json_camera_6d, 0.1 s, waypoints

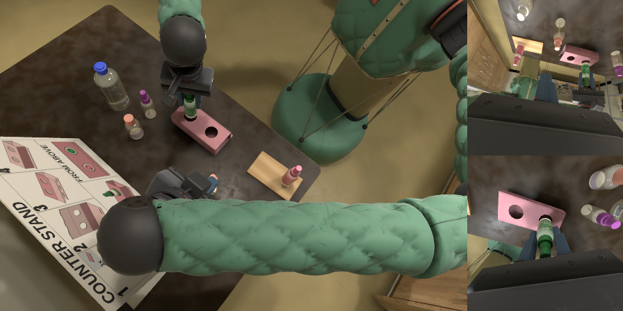R -112 -137 703, -9 36 93, -99 -15 -4, 32. L -42 54 512, 33 -19 93, -78 -61 15, 0. Camera 731, 9 -35 -93
{"right": {"position": [-0.112, -0.137, 0.703], "rotation": [-0.129, 0.921, -0.367, -0.987, -0.154, -0.037], "gripper": 0.032}, "left": {"position": [-0.042, 0.054, 0.512], "rotation": [-0.533, 0.774, 0.342, -0.781, -0.605, 0.154], "gripper": 0.000}}

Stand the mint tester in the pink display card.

{"right": {"position": [-0.113, -0.135, 0.709], "rotation": [-0.129, 0.921, -0.367, -0.987, -0.153, -0.037], "gripper": 0.025}, "left": {"position": [-0.043, 0.053, 0.512], "rotation": [-0.539, 0.768, 0.346, -0.775, -0.613, 0.155], "gripper": 0.000}}
